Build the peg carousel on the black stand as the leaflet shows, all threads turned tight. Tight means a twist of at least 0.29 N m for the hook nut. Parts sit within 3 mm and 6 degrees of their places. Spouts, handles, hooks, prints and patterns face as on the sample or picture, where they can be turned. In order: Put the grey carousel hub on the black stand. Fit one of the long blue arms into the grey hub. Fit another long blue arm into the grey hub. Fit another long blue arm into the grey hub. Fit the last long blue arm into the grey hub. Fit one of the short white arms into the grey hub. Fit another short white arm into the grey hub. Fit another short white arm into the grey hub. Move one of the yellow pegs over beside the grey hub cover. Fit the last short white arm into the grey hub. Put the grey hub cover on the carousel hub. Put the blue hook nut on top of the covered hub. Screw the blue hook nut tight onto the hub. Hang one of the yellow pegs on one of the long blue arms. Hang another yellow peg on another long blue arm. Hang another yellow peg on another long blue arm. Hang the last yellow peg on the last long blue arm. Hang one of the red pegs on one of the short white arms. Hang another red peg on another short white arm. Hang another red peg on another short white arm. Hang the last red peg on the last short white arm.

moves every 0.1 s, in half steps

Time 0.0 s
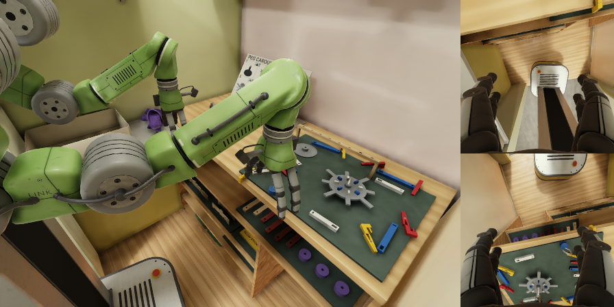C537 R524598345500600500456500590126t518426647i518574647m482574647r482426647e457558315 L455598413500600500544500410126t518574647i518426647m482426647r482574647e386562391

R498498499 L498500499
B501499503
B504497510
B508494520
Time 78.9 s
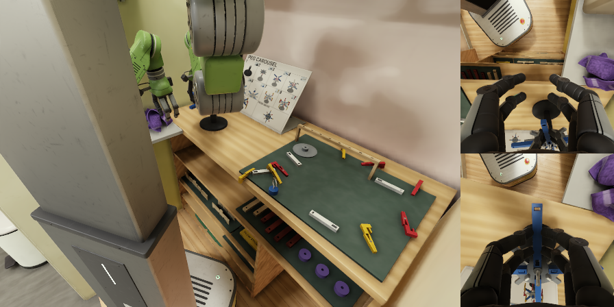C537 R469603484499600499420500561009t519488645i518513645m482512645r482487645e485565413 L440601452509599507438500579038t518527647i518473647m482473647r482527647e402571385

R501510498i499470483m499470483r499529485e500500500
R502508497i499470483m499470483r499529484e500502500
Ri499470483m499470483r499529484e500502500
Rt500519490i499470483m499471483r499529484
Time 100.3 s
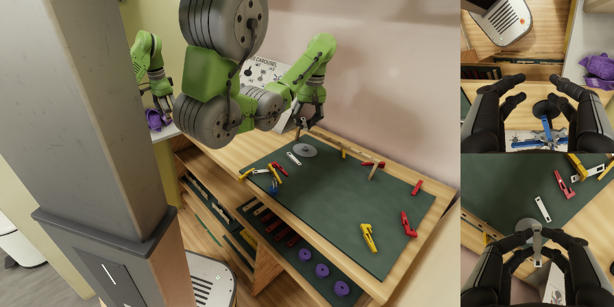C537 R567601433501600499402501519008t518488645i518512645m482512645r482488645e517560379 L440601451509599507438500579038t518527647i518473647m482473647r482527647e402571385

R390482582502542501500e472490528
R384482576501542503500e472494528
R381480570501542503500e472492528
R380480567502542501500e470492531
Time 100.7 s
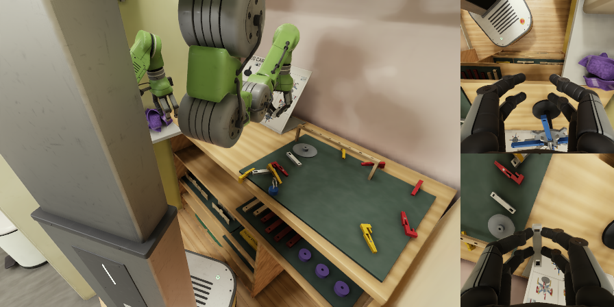C537 R543596450500600499413501549008t518488645i518512645m482512645r482488645e511558385 L440601451509599507438500579038t518527647i518473647m482473647r482527647e402571385

R377482565502542501500e469490533
R378482563502542501500e469484537
R377482560501542503500e467480541
R377482560501542503500
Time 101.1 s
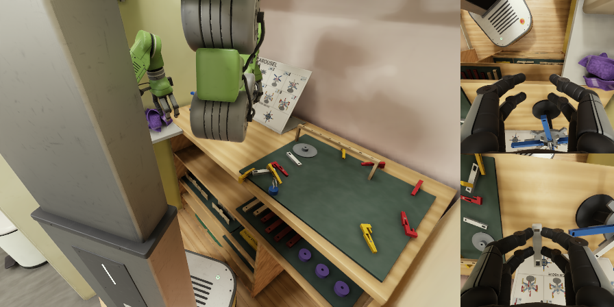C537 R516593464500600499432501574008t518488645i518512645m482512645r482488645e504555393 L440601451509599507438500579038t518527647i518473647m482473647r482527647e402570385

R377484560502542501500
R378484563502542501500
R378484563502542501500
R378486563502540501500
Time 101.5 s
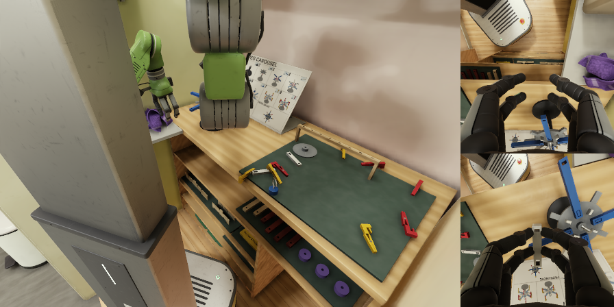C537 R490590478501600499459501591008t518488645i518512645m482512645r482488645e495553406 L440601451509599507438500579038t518527647i518473647m482473647r482527647e402570385

R379494564502540501500
R387504564503538502500
R409520558503530502500
R434534550503520502500
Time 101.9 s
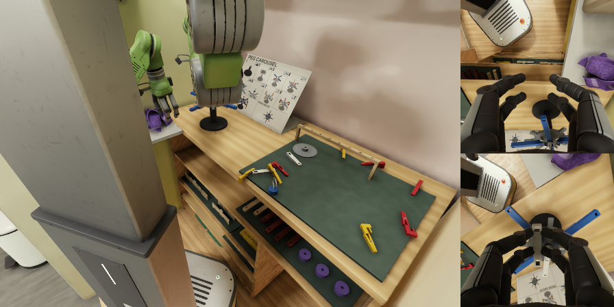C537 R466591492500600499484502599008t518488645i518512645m482512645r482488645e483553421 L440601452509599507438500579038t518527647i518473647m482473647r482527647e402570385

R462540533503510502500
R484538519
R498530508
R501518503
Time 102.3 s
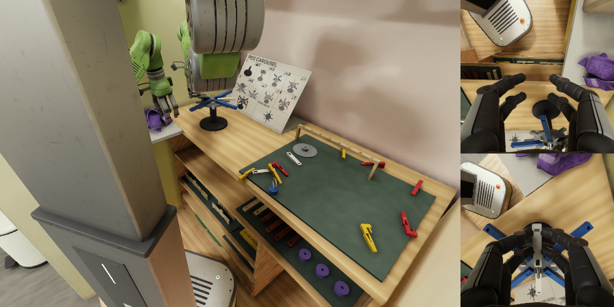C537 R461599497500600499489501599008t518488645i518512645m482512645r482488645e480554425 L440601452509599507438500579038t518527647i518473647m482473647r482527647e402570384

R500508500
R501502498
hold
Ri500466480r500534480
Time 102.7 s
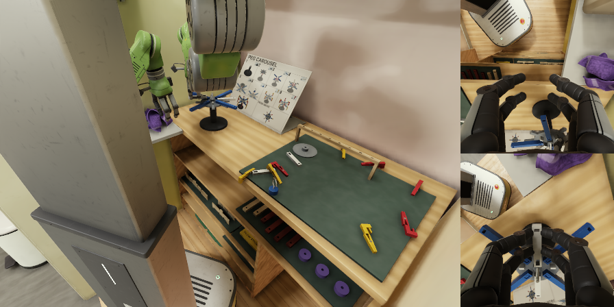C537 R461601498500600500489500599008t518488645i518512645m482512645r482488645e480554425 L440601452509599507438500579038t518527647i518473647m482473647r482527647e402570384

hold
hold
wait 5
R505500496
hold
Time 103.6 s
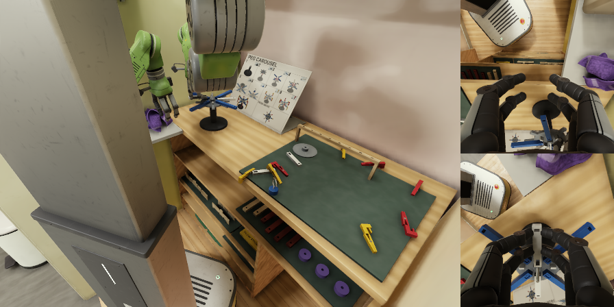C537 R461601498500600500489500599008t518488645i518512645m482512645r482488645e480555425 L440601452509599507438500579038t518527647i518473647m482473647r482527647e402570385

hold
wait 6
R500500496
R498504496498500499500
R498510496
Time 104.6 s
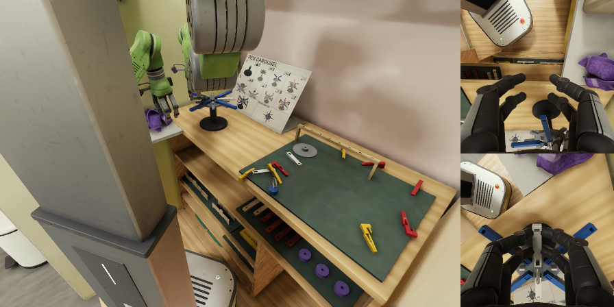C537 R461602498500600499489501599008t518488645i518512645m482512645r482488645e480555425 L440601451509599507438500579038t518527647i518473647m482473647r482527647e402570385

R499512497
R500510496
R502508497
hold
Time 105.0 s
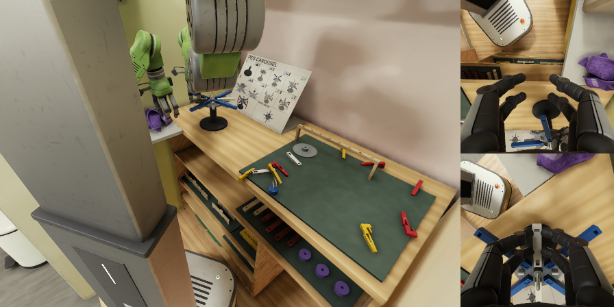C537 R461605497500600499489501599008t518488645i518512645m482512645r482488645e480555424 L440601452509599507438500579038t518527647i518473647m482473647r482527647e402570385

hold
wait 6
R499500497t500513494i500482492m500481491r500518492
Rt501500500i500499500m500499500r500501500
R502500497t500499500i500501500m500501500r500499500
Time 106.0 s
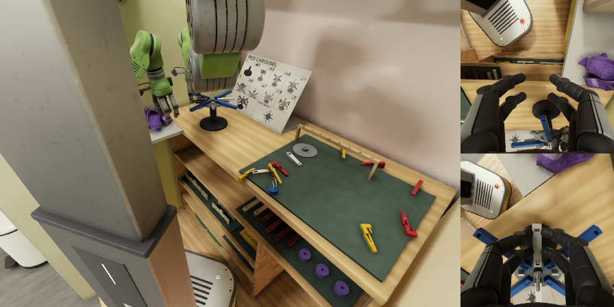C537 R461605497500600499489501599010t518487645i518513645m482513645r482487646e480556424 L440601452509599507438500579038t518527647i518473647m482473647r482527647e402570385

Rt500499500i500501500m500501500r500499500
Rt500499499i500501499m500501499r500499499
R499494497t500498500i500502500m500502500r500498500
R502478497t500490500i500510500m500510500r500490500
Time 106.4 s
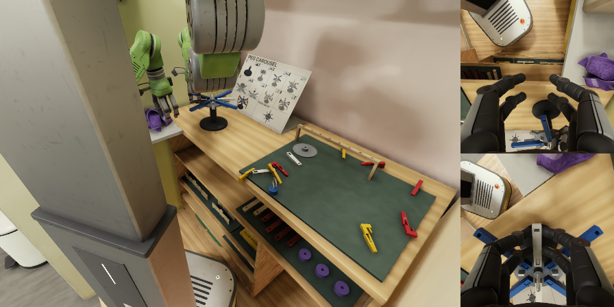C537 R461605497500600499489501599014t518485645i518515645m482515645r482485645e480556424 L440601452509599507438500579038t518527647i518473647m482473647r482527647e402570384

R505460491t500484501i500516501m500516501r500484501
R520454474t500485501i500515501m500515501r500485501
R533456455500498500500i500510501m500510501
R552472438500488500500r500495500
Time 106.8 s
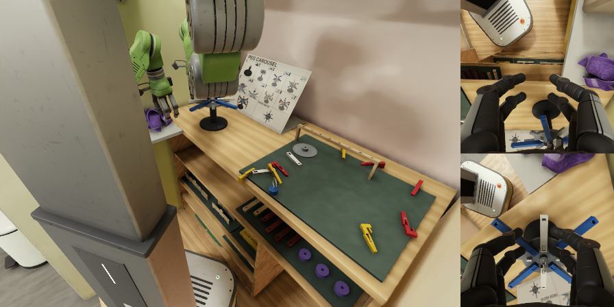C537 R464596493500600500488500599045t518469646i518530646m482530646r482470647e482557421 L440601452509599507438500579038t518527647i518473647m482473647r482527647e402570385

R568490426500478500500
R585506422498466499500i500501500m500501500
R597520420497452498500
R604532421497442498500
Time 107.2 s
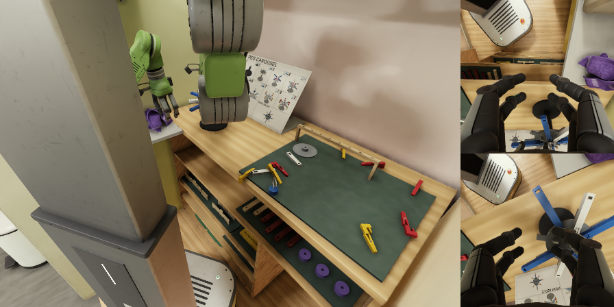C537 R482596477500600500464499593048t518468647i518532647m482532646r482468646e491562405 L440601451509599507438500579038t518527647i518473647m482473647r482527647e402570385

R606538425498440499500
R608540429498440499500
R609540432498440499500
R612540438498440499500
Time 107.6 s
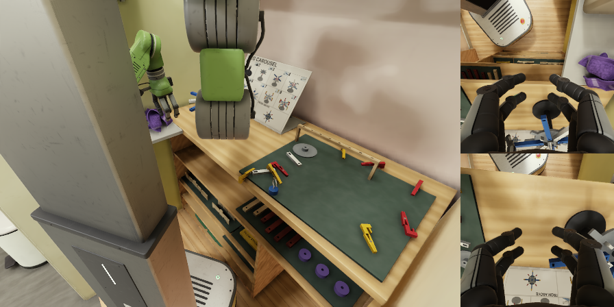C537 R505604461499600501426499568048t518468647i518532647m482532646r482468646e500567389 L440601451509599507438500579038t518527647i518473647m482473647r482527647e402570385

R617540443498440499500
R618538448498440499500
R618538448499440497500
R617536446499440497500
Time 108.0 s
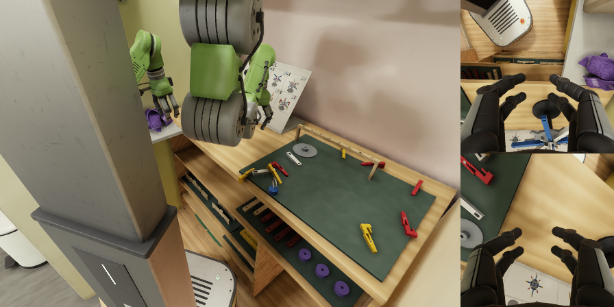C537 R531613450499600500404499529048t518468647i518532647m482532646r482468646e506570380 L440601451509599507438500579038t518527647i518473647m482473647r482527647e402570385

R616532440499440497500
R610528430499440497500
R603526419499442497500
R587528414501452498500
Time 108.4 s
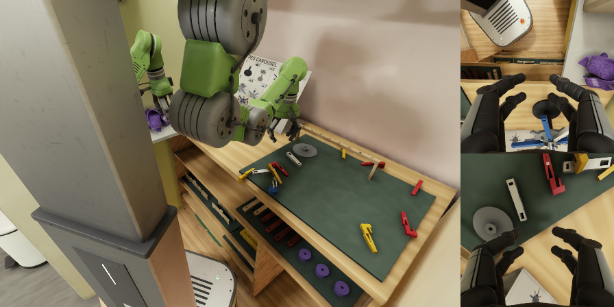C537 R555619435499600500401499484048t518468647i518532647m482532646r482468646e510570374 L440601451509599507438500579038t518527647i518473647m482473647r482527647e402570385

R564528417501466498500
R539530433498480499500
R519530455498492499500
R505526475499498497500
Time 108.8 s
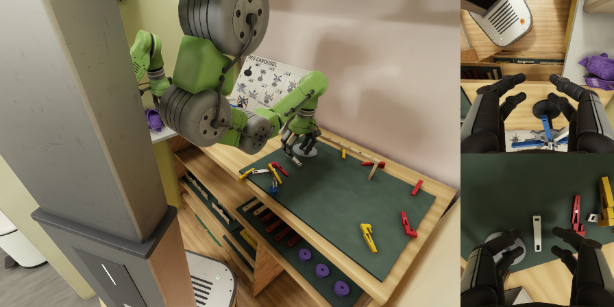C537 R565626421499600500405499467048t518468647i518532647m482532646r482468646e510571369 L440601451509599507438500579038t518527647i518473647m482473647r482527647e402570385

R499520486
R498514492
hold
hold
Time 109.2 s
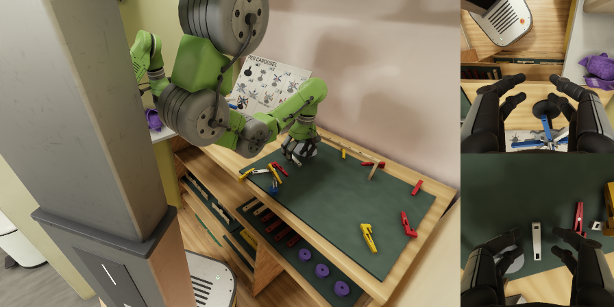C537 R565629419500600500405500467048t518468647i518532647m482532646r482468646e509573367 L440601451509599507438500579038t518527647i518473647m482473647r482527647e402570385

hold
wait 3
R497498501
hold
hold
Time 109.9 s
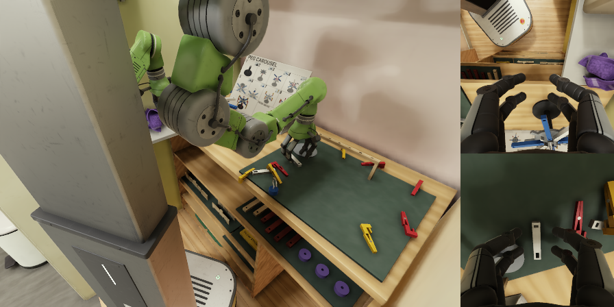C537 R565629420500600500405500467048t518468647i518532647m482532646r482468646e509573367 L440601451509599507438500579038t518527647i518473647m482473647r482527647e402570385

R498502499i500499500e502512501
R497512501500498500500t500506500i500494500m500494500r500506500
R499520502t500512500i500488500m500489500r500512500
R499520502t500512500i500488500m500488500r500512500
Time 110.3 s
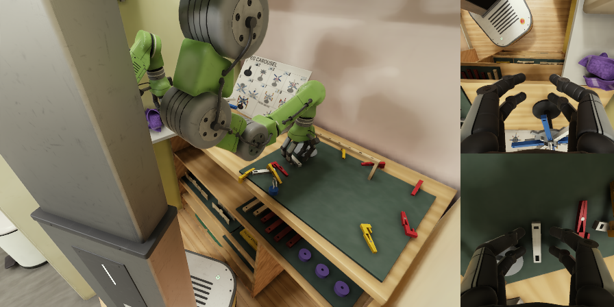C537 R564632420500600500406500467034t518476647i518525647m482526647r482474647e509575368 L440601451509599507438500579038t518527647i518473647m482473647r482527647e402571385

R500516500t500512500i500488500m500488500r500512500
R498508499i500492500r500508500
Rt500509497i500486496m500487496r500513496
R499502497t500521490i500469485m500470485r500530485
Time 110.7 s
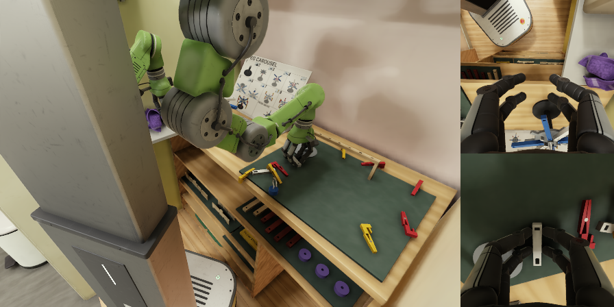C537 R564634420500600500406500467012t518486646i518514646m482514645r482486645e509576368 L440601451509599507438500579038t518527647i518473647m482473647r482527647e402571385

Rt500531482i500457471m500458472r500543472
Rt500531481i500458470m500459472r500541472
R498498499t500531481r500541472
Rt500530482i500459471m500460473r500539473
Rt500529482i500460472m500461474r500538474
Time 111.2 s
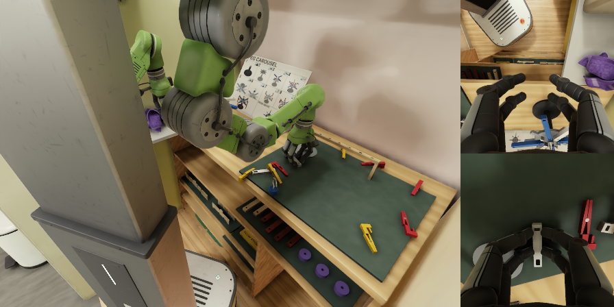C537 R565634420500600500406500467008t518488645i518512645m482512644r482488644e509576368 L440601451509599507438500579038t518527647i518473647m482473647r482527647e402571385

R498494499t500528483i500461473m500462475r500537475
R498478499
R497460505t500527484i500462474m500463476r500537476
R488446528
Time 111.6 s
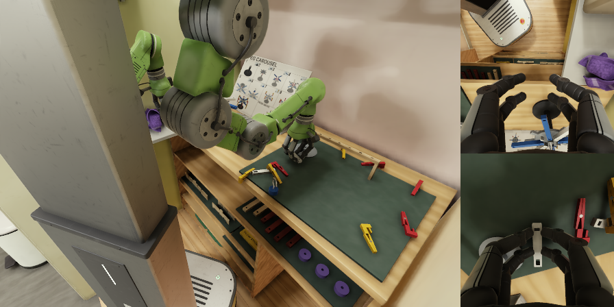C537 R564628422500600500406500467008t518488645i518512645m482512644r482488644e509575368 L440601451509599507438500579038t518527647i518473647m482473647r482527647e402571385

R477438556r500536477
R453440577500502500500
R433444588500504500500
R416446588500508500500
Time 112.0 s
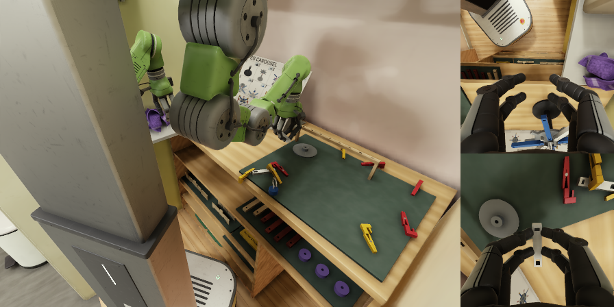C537 R553616439501600499405500469008t518488645i518512645m482512644r482488644e511570375 L440601451509599507438500579038t518527647i518473647m482473647r482527647e402571385

R407448580502510501500
R402448573502510501500
R397446565501510503500
R393446560501510503500
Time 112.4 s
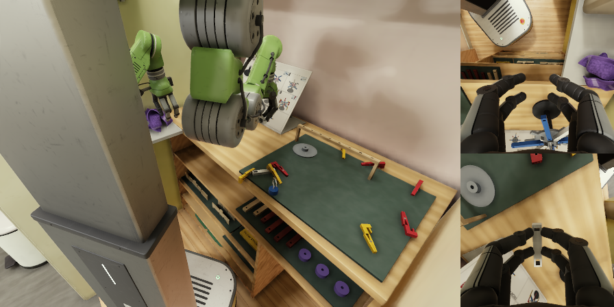C537 R531604455500600500403500476008t518488645i518512645m482512644r482488644e508565384 L440601451509599507438500579038t518527647i518473647m482473647r482527647e402571385

R391448557502510501500
R389454556502510501500
R386460556501510503500
R386470556499510502500
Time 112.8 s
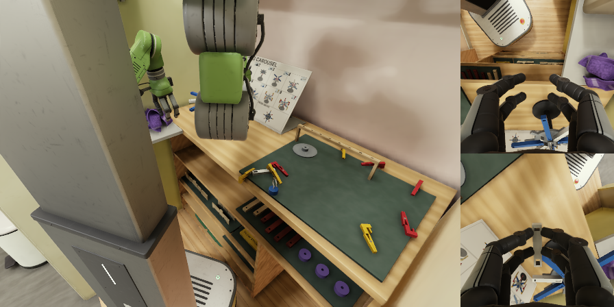C537 R506595468500600499401500484008t518488645i518512645m482512644r482488644e502559394 L440601451509599507438500579038t518527647i518473647m482473647r482527647e402571385

R386480556502510501500
R396498551502508501500
R413512542
R443522527
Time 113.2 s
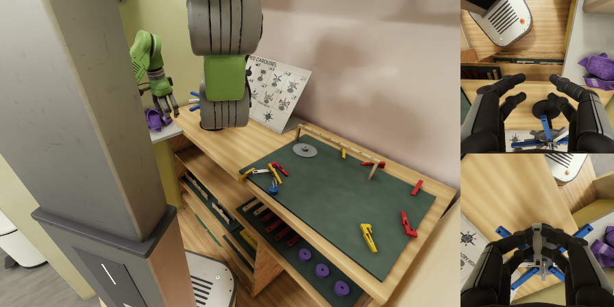C537 R485596479501600499401501489008t518488645i518512645m482512644r482488644e493558406 L440601452509599507438500579038t518527647i518473647m482473647r482527647e402571385

R471528513
R488526505
R497518501
R501510498502502501500
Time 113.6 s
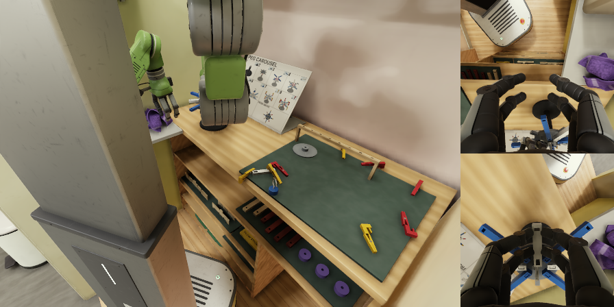C537 R482601480500600500401500489008t518488645i518512645m482512644r482488644e491562408 L440601451509599507438500579038t518527647i518473647m482473647r482527647e402571385

hold
R502500497
hold
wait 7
R502498497
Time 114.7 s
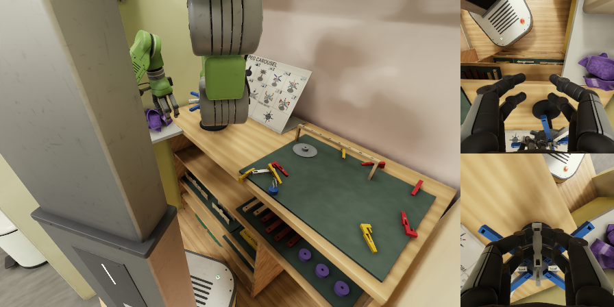C537 R482601480500600500401500489008t518488645i518512645m482512644r482488644e492562407 L440601451509599507438500579038t518527647i518473647m482473647r482527647e402571385

hold
hold
hold
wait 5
R503504499497498501500
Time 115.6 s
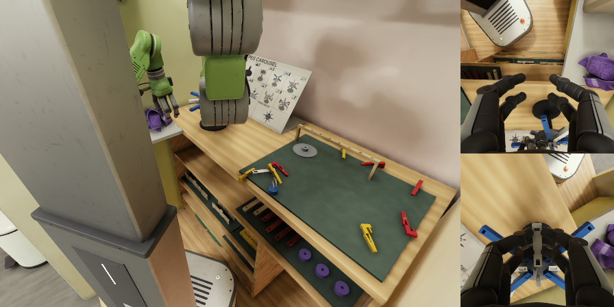C537 R483601480500600500401500489008t518488645i518512645m482512644r482488644e492562407 L440601451509599507438500579038t518527647i518473647m482473647r482527647e402571385

R503508499
R501510498497498501500
R500512500e500498500
R501512498m500464477r500536478e500500500
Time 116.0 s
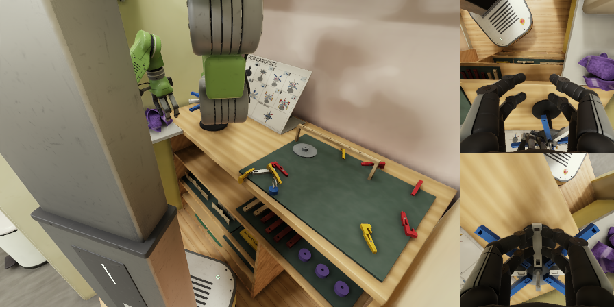C537 R483604480500600498401499488008t518488645i518512645m482512644r482488644e492562408 L440601452509599507438500579038t518527647i518473647m482473647r482527647e402571385

R499510497e499506497
Re501506498
hold
hold
R501500498t500521489i500469483m500472485r500528485
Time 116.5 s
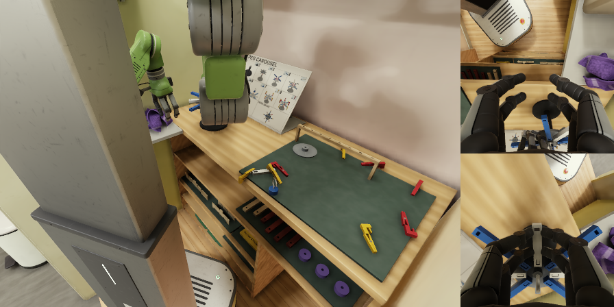C537 R483605480499600498401499488008t518488645i518512645m482512644r482488644e492563408 L440601451509599507438500579038t518527647i518473647m482473647r482527647e402571385

Rt500508497i500489496m500489496r500510496
Rt500499500i500501500m500500501r500500501
Rt500499500m500501500r500499500
Rt500498500i500501500m500501500r500499500
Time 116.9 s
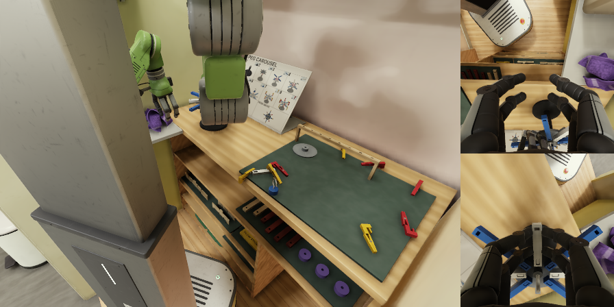C537 R483605480499600498401499488013t518486645i518515646m482514646r482486646e492563408 L440601451509599507438500579038t518527647i518473647m482473647r482527647e402571385

R500496496t500498499i500501499m500502499r500498499
R502480497t500497499i500503499m500503499r500497499
R507462495r500497499
R525450485500502500500t500498500i500503500m500502500r500497500
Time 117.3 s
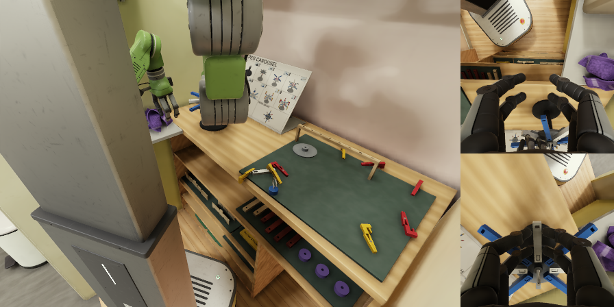C537 R483601480499600498401499488018t518483645i518517645m482517644r482484644e492561408 L440601452509599507438500579038t518527647i518473647m482473647r482527647e402571385

R548446473500506500500t500497501i500503501m500503501r500497501
R580456458500518500500t500497502i500503502m500503502r500497502
R603472446500532500500m500503502r500497502
R616486440500550500500t500498501i500502501m500502501
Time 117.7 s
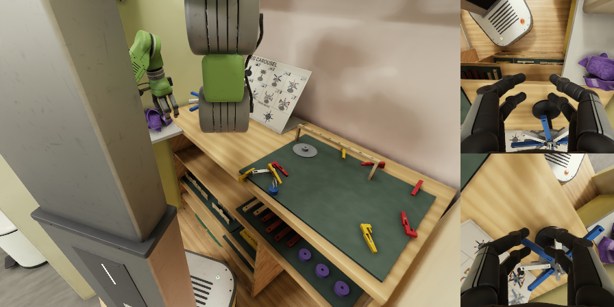C537 R499592472499600499400499502024t518480646i518520646m482520646r482480646e499556400 L440601451509599507438500579038t518527647i518473647m482473647r482527647e402571385

R620494438498562499500
R620498438498568499500i500501500m500501500r500499500
R620500438498572499500
R620502438498572499500
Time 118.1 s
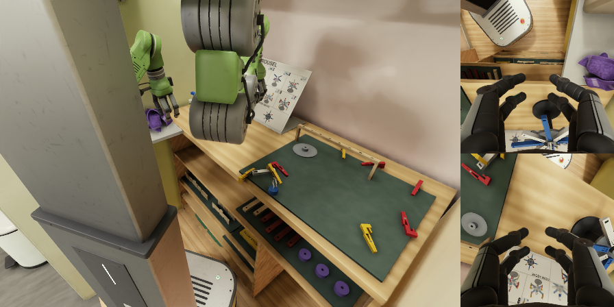C537 R525591459498600500413498549026t518479646i518521647m482521646r482479646e507556390 L440601451509599507438500579038t518527647i518473647m482473647r482527647e402571385

R618502437498572499500e530488464 Le500502500
R617502434499572497500
R616502431499572497500
R612504426498570499500
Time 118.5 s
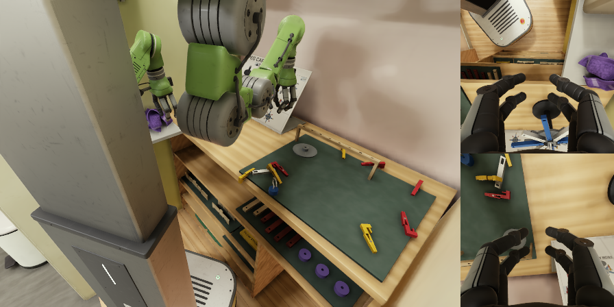C537 R551591445498600501450499587026t518479646i518521647m482521646r482478646e514555383 L440601451509599507438500579038t518527647i518473647m482473647r482527647e402571385

R608502422498570499500
R600502415499570497500
R594504409499570497500
R590502402497570498500
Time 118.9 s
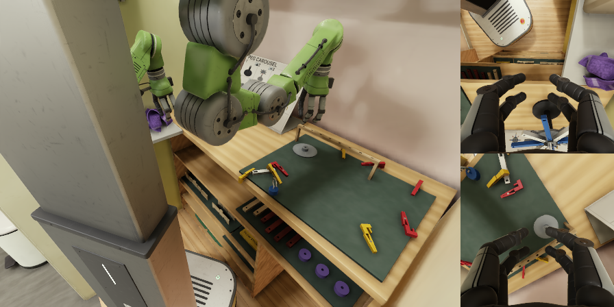C537 R573592427499600501501499600026t518479646i518521647m482521646r482478646e521558378 L440601451509599507438500579038t518527647i518473647m482473647r482527647e402571385

R582502395497570498500
R573500390499570497500
R562502386499570497500
R538504379498570499500
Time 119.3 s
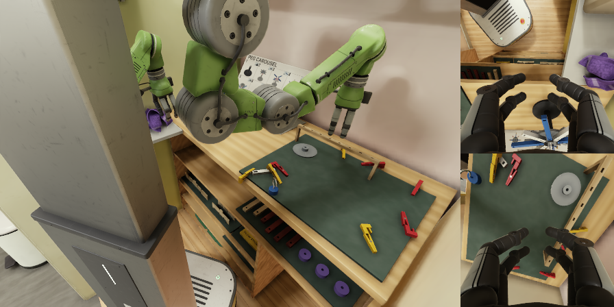C537 R590593403499600501553499585026t518479646i518521647m482521646r482478646e526558371 L440601451509599507438500579038t518527647i518473647m482473647r482527647e402571385

R515504375498570499500
R491504372498570499500
R472506373498568499500
R460510373496566500500
